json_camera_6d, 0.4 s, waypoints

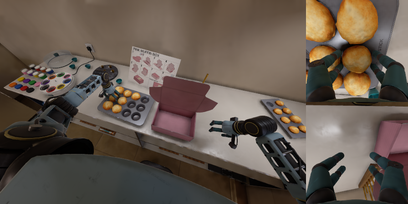R 368 158 581, -8 32 94, -94 -34 3, 58, tips 18 -37 131, 19 37 131, -19 37 131, -19 -37 131. L -315 -39 810, 1 55 83, -93 -30 22, 68, tips 18 42 131, 19 -42 131, -19 -42 131, -19 42 131. Base. Head 18 55. Camera 693, 0 -57 -82
{"right": {"position": [0.368, 0.158, 0.581], "rotation": [-0.336, 0.883, -0.327, -0.938, -0.344, 0.033], "gripper": 0.058, "thumb": [0.018, -0.037, 0.131], "index": [0.019, 0.037, 0.131], "middle": [-0.019, 0.037, 0.131], "ring": [-0.019, -0.037, 0.131]}, "left": {"position": [-0.315, -0.039, 0.810], "rotation": [-0.371, 0.775, -0.511, -0.929, -0.301, 0.216], "gripper": 0.068, "thumb": [0.018, 0.042, 0.131], "index": [0.019, -0.042, 0.131], "middle": [-0.019, -0.042, 0.131], "ring": [-0.019, 0.042, 0.131]}, "base": [0.000, 0.000, 0.000], "head": [0.315, 0.959]}

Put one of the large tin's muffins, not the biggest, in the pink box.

{"right": {"position": [0.368, 0.158, 0.581], "rotation": [-0.336, 0.883, -0.327, -0.938, -0.345, 0.032], "gripper": 0.058, "thumb": [0.018, -0.037, 0.131], "index": [0.019, 0.036, 0.131], "middle": [-0.019, 0.037, 0.131], "ring": [-0.019, -0.036, 0.131]}, "left": {"position": [-0.314, -0.038, 0.812], "rotation": [-0.370, 0.780, -0.504, -0.929, -0.301, 0.215], "gripper": 0.053, "thumb": [0.018, 0.034, 0.131], "index": [0.019, -0.036, 0.131], "middle": [-0.019, -0.034, 0.131], "ring": [-0.019, 0.034, 0.131]}, "base": [0.000, 0.000, 0.000], "head": [0.315, 0.959]}
